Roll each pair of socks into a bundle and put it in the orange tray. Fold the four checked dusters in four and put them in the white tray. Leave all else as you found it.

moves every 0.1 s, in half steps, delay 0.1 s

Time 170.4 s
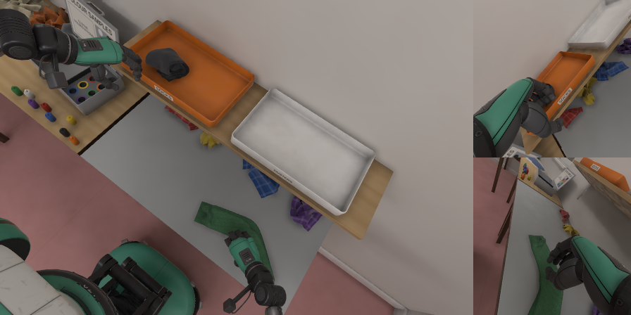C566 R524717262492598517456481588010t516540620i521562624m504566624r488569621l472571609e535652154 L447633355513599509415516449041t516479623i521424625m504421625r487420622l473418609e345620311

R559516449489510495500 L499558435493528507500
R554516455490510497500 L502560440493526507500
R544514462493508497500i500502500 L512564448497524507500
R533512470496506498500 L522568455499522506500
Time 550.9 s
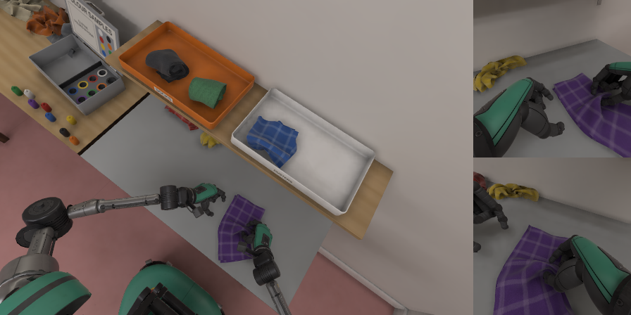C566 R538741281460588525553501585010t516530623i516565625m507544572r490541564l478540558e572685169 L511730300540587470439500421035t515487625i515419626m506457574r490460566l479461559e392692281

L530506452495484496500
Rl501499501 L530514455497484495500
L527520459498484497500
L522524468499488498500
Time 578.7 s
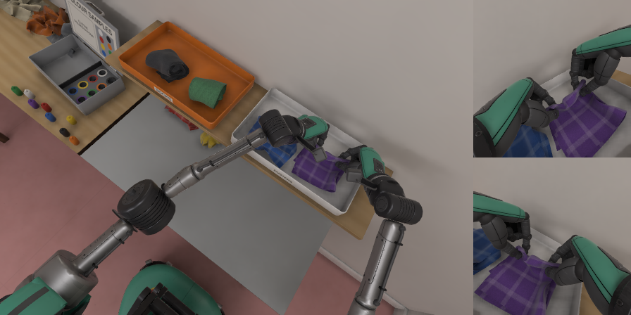C566 R590651316478592533543479588000t515540624i517555625m507545563r490543556l478542551e567647206 L575651327538592489430521432000t515460624i518445626m506455563r490457555l478458551e469644281

R502500503502500499500 L502500503502500499500t502487496i501515495e495492503
R505498507503500498500t501505498i500495498m500500502r500499502l500499501 L505500507503500498500t501494498i500508497m500501503r500501502l500501501
R506498508504500499500t500493500i498507500m500499504r500498507l501499503 L504498509505500497500t500507499i498495499m500501506r500502506l501501503
R506498508506500498500t500485500i498515500m500499509r500498506l501498507 L506498508505500497500t501515500i498485499m500502508r500503507l501502507
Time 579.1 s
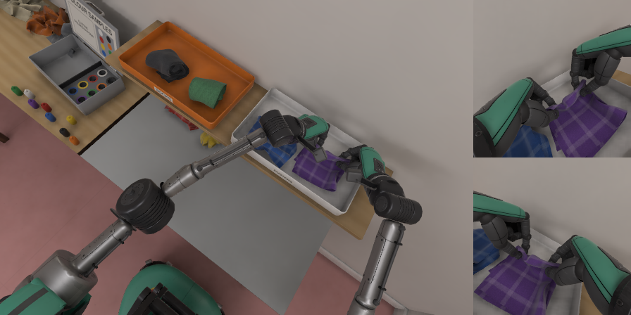C566 R591651317479592534543478588000t515540624i517555625m507545563r490542556l478542551e567647206 L575651328539592490430522432000t514460624i517445626m506455563r490457556l478459551e468642281

R506498508t500483500i498516500m500499505l500499504 L506498508504500495500t501517500i498484500m500500505r500502507l500501505
R506496508503500498500t500489500i499510500r500500502 L505496507t500512500e497492500
R505496507506500498500m499500502r500500502l500500502 L505496507502500496500t500504500m500500502l500500502e496490501
R505498507506500498500r500500502 L503496508505500497500i500499500m500500502r500500502e498494501
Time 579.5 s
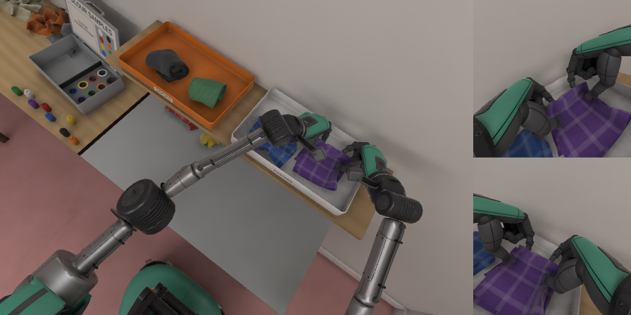C566 R592651318479591536543475587016t515525624i515569625m507544570r490540562l478540556e566647207 L577651330541591492430526433016t515475624i515431625m506456571r490460564l478460557e469642281

R506498505505500497500r500500502 L506498508505500497500m500500502e500496497
R505498507505500497500m500500502r500500502l500500501 L506498508504500495500m500500502l500500501e500498500
R506498508m500500502 L505496507504500495500i500501500e501498502
R506496508506500498500i500499500m500500502 L503496508e500496497
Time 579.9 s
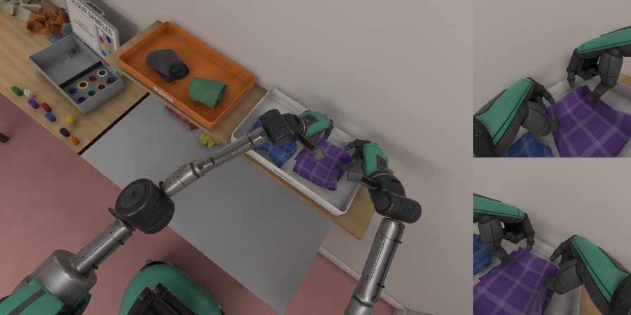C566 R594650320482590540542470586019t515523624i515571625m506543572r490540565l478540558e566648207 L578650332544590495431530434019t515477624i515429625m506457573r490460566l478460558e468640280

R505494507l501499501e499498496 L503496508503500498500e501494494
R505496504503502498500e502496496 L505496507505500497500l501501501e500496497
R504492502503502498500
hold
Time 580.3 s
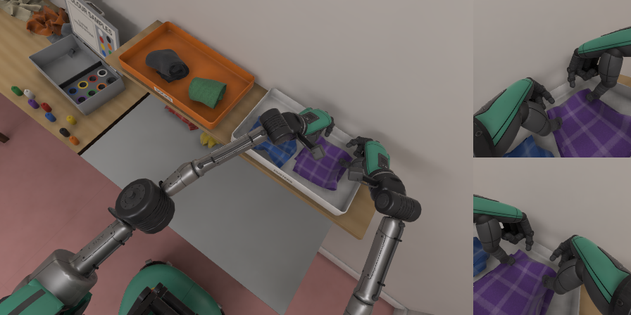C566 R595649322483589543542467584019t515523624i515571625m506543574r490540566l479539559e566647208 L579649334546589498432534435018t515477624i515430625m506457574r490460566l478461559e469639280

hold
hold
R497484495502498499500 L496484498500498497500
R496466491503498498500 L491466494502498496500
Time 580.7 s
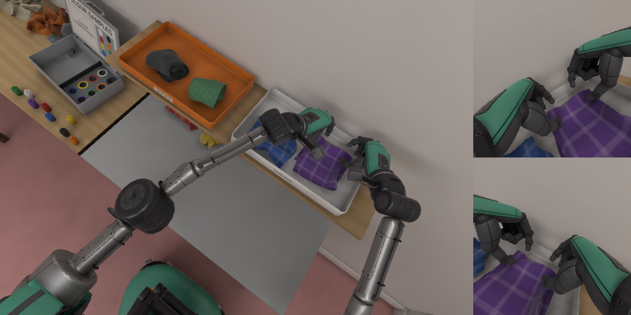C566 R595649322483588544542466584019t515523624i515571625m506543574r490540566l479539560e566647208 L579649334547588498432534435018t515477624i515430625m506457574r490460566l479461560e469639280

R493454483505500497500 L482454491503500498500
R487452475505500497500 L474452487504500499500e464488525
R484458467503498498500 L463458485504500499500
R481466462 L453466482504500502500
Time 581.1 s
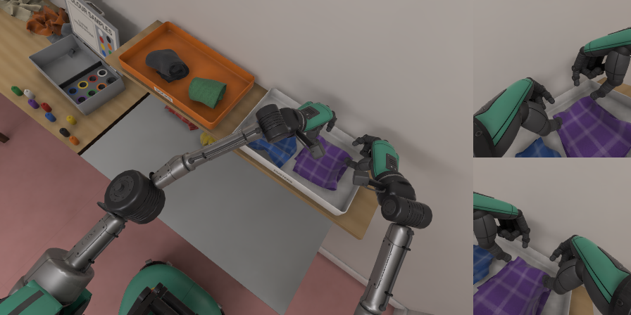C566 R594640318485587547540462583019t515523624i515571625m506543574r490540566l479539560e568646205 L575639332548588501433537436018t515477624i515430625m506457574r490460566l479461560e463638284

R479472459499498498500 L447470481
R479474456 L445472480501502502500
R478476454499498498500 L442474480502502503500
R478476454 L444476478502502503500
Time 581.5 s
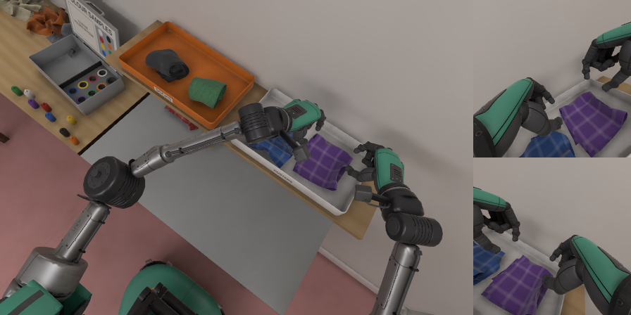C566 R590634310486587547539462584019t515523624i515571625m506543574r490540566l479539560e573647198 L565634329548588503433538436018t515477624i515430625m506457574r490460566l479461560e451638292

R481478462497498500500 L453480482
R485484471 L464484486500502503500
R492490486500498500500 L480490492
Re503494493
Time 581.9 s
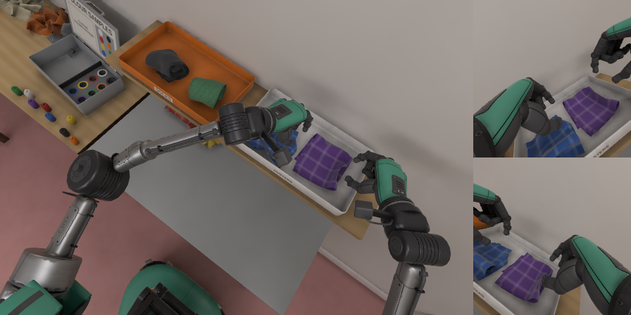C566 R585630302486588546538462584019t515523624i515571625m506543574r490540566l479539560e575647192 L554629325546589503432538437018t515477624i515430625m506457574r490460566l479461560e442639296

R502500499
hold
R496500498t500501500i500498500 L496502498
R486500483497500500500t500503500i500497500 L479502488501500502500t500496499i500505499r500499499l500499499
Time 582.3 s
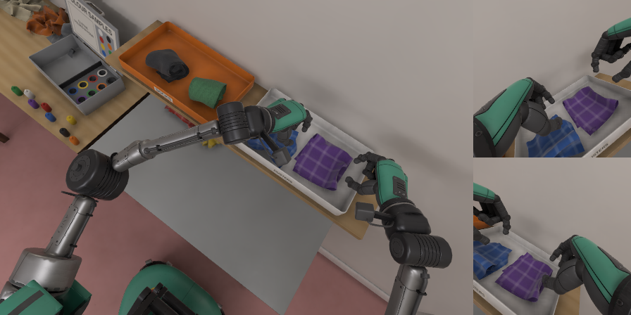C566 R585630301486588546538462585019t515523624i515571625m506543574r490540566l479539560e576647191 L554629324546589503431537438018t515477624i515430625m506457574r490460566l479461560e442638296

R475504464496498501500t501511498i501488498m500500498r500500498l500501498 L460504477501502504500t500499500i500501500r500499500l500499500e459500511
R462506446494498502500t500499500i500499500m500500501r500500501l500501500 L439504462497502507500t500496499i500504499
R453506435492498503500t501508499i501491498m500500499r500500499l500500499 L428504453496502508500t500501500i500499500
R449506431492498503500t499496501i499505501m500501502r500500501l500499501 L423508449496502508500
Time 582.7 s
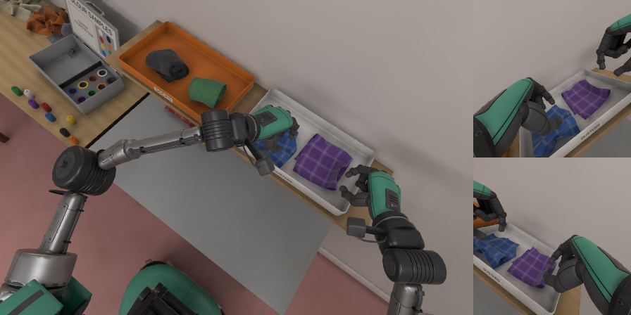C566 R580631295485589543537465586009t515529623i516563624m506543573r490540565l479540559e578649186 L546631320543590502430535438015t515474624i515432625m506457574r490459566l479460560e434639298

R451510429491496504500 L422510452497502509500t500502501l500501500
R454516434491496504500m500500501e511504449 L426514457497504509500
R459522441491496504500 L430522463497504509500
R468536454492496506500 L439542479497502509500
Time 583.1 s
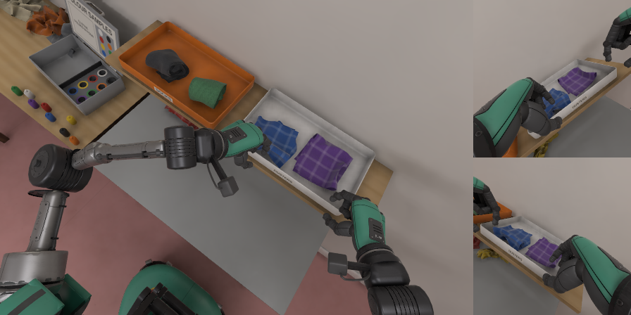C566 R568634278483591537536471588015t515526624i515568625m506544574r490540566l478539559e580650175 L527634309538593500427530438017t515476624i515431625m506457574r490459566l479461560e420641300

R477552467493494507500 L449560497497502509500
R485564479494494509500 L458574510497502509500
R490568485494494509500 L463580516499502508500e451526493
R490570485495492506500 L463582516500502510500e447524491
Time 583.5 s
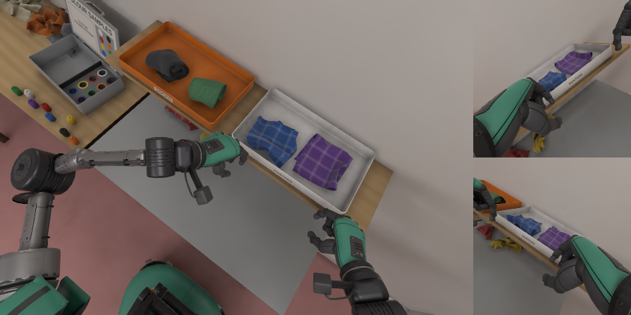C566 R563644272477592533535476591015t515525624i515568625m506543574r490540566l478539559e581655166 L517645308532595498425525439017t515476624i515431625m506457574r490459566l479461560e408647300

R489570484495492506500 L461580517500502510500e453524489
R491568484495494506500 L464580518499502508500e456526486
R492568486495494506500 L467582518500502507500e458522485
R493566490497496507500 L469584519502500506500e460520484
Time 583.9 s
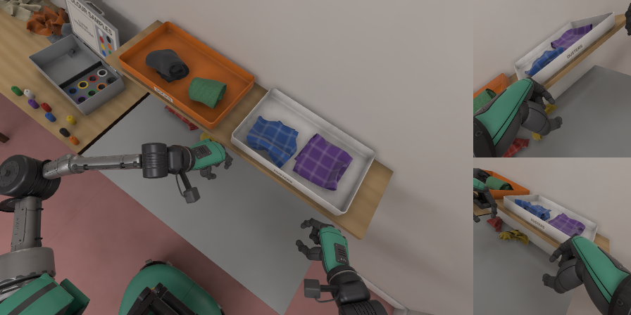C566 R561661268471591528531482593015t515525624i515568625m506543574r490540566l478539559e580660158 L508666312525597497422519440017t515476624i515431625m506457574r490459566l479461560e398653298

R495564493497496507500 L473586521504498502500e461520483
R498560494499496506500 L477586523506498501500
R498560494499496506500 L476586524506500501500
R497558495499496506500 L478584525506500501500
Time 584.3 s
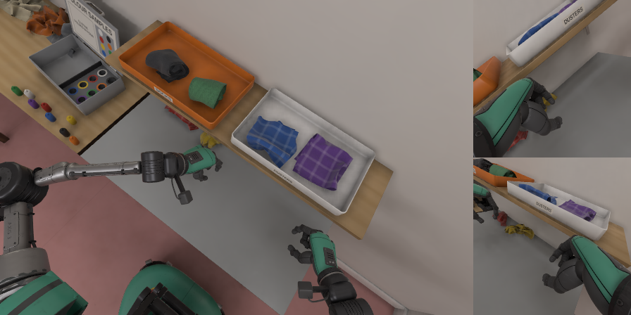C566 R560673266466590526529484594015t515525624i515568625m506543574r490540566l478539559e579663152 L503682317524597500422519440017t515476624i515431625m506457574r490459566l479461560e389657294

R497556495499498506500 L481582528506498501500
R498550497499498506500 L487578538507496500500
R500544497 L496570547508496497500
R502536499501498504500 L504566555508496497500
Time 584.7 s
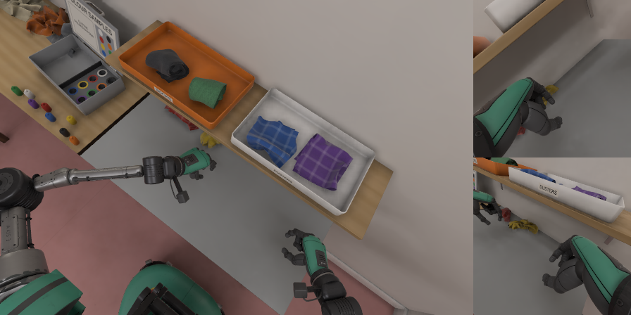C566 R559686265461589524527486595016t515525624i515568625m506543574r490540566l478539559e578666148 L499702325523597506423522440017t515476624i515431625m506457574r490459566l479461560e385661292

R500532500 L510560564508496497500
R500526500500500503500 L510548556508496497500
R502518499500500503500 L508536543506496498500
R500508497501500502500 L504520524
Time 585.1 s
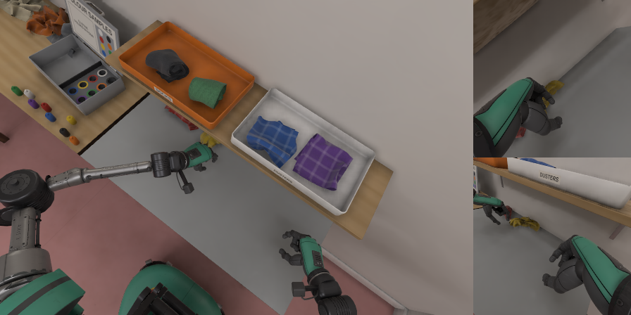C566 R559693265459588524527487595016t515525624i515568625m506543574r490540566l478539559e577668147 L501714338525596511425526439017t515476624i515431625m506457574r490459566l479461560e389667292

R499502498 L500506507502498499500
hold
hold
hold
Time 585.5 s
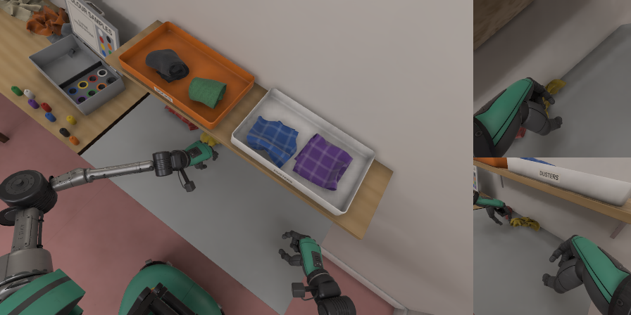C566 R559693265458588525527486595016t515525624i515568625m506543574r490540566l478539559e577668146 L501716339525596512426527438017t515476624i515431625m506457574r490459566l479461560e390668293

hold
hold
L500498500
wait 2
L515504507503498498500t500496500i500501500e513502505
L530510515505494494500t500496499e528510509
L543516524507492493500t501488497i501510498m500500498r500500498l500499498e540524509
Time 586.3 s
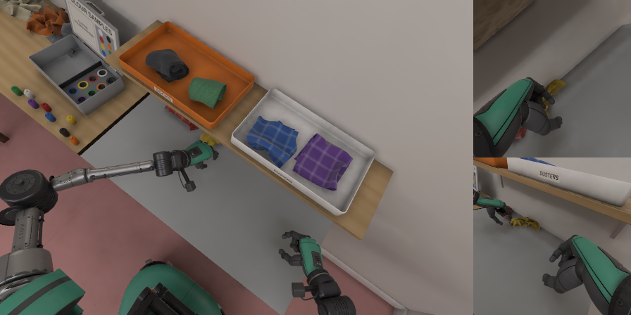C566 R559693265458588524527486595016t515525624i515568625m506543574r490540566l478539559e577668146 L502716340526596513427528438016t515475625i515431625m506457574r490459566l479461560e391668293

L549522529507490493500t500499500i500503500m500500501r500501500l500499500
L553524531509490492500t500494499i500506499m500500499r500500499l500500499
L553524531510490490500t499504501i499497501m500500501r500500501l500500501
L553524531510488490500t500495499i500505499m500500499r500500499l501500500
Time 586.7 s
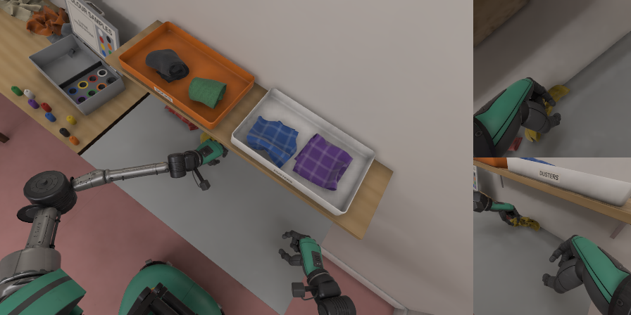C566 R559693265458588524527486595016t515525624i515568625m506543574r490540566l478539559e577668146 L513720346530593520432536435007t516469623i516437624m506457574r490460565l479461559e402675294

L553522531510488490500t499504501i499497501m500500501r500500501l500500501
L553522534510488490500
L551522535509488492500t500505501
L551524535507490493500
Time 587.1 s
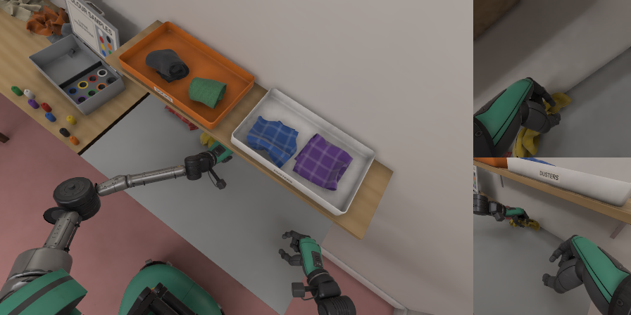C566 R559693265458588524527486595016t515525624i515568625m506543574r490540566l478539559e577668146 L524725352534590528439543433006t515468624i515437625m507457574r490460566l479461559e415683293

L551524538508490494500
L547524540507488495500
L547522540507488495500
L541518535507490495500
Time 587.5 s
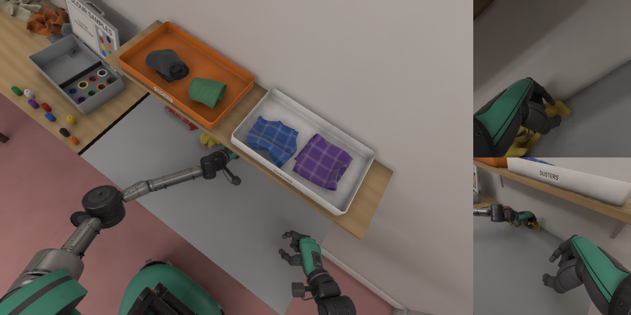C566 R559693265458588524527486595016t515525624i515568625m506543574r490540566l478539559e577668146 L536731362536586535448550431011t515472624i515435625m507457574r490460566l478461560e432687289

L530516525505492497500
L515508514
hold
L498498501
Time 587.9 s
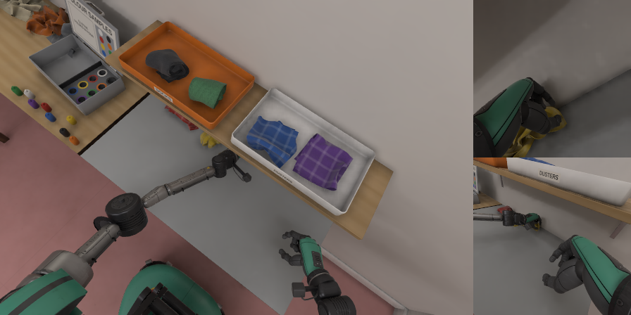C566 R559693265458588524527486595016t515525624i515568625m506543574r490540566l478539559e577668146 L543734367536585539452553430011t515472624i515435625m507457574r490460566l478461560e446687284

hold
hold
L501504502
L500508503
